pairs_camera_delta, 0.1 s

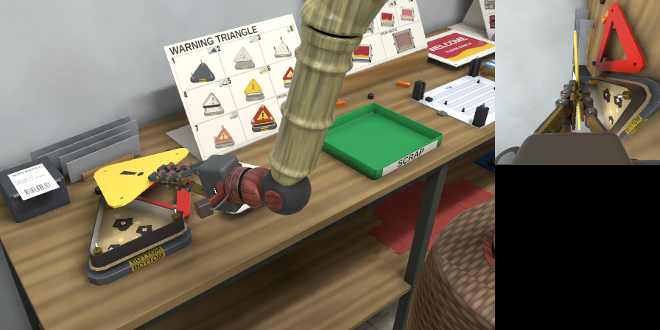R -162 23 983, -81 -6 59, 26 85 45, 3. Base. Camera 709, -1 -83 -55

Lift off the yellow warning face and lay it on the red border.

position x=+6 y=-15 z=+15 rotation rx=-1.3 ry=-3.7 rz=-4.4 grip=-3 | base forward=+0 left=+0 turn_left=+0.0
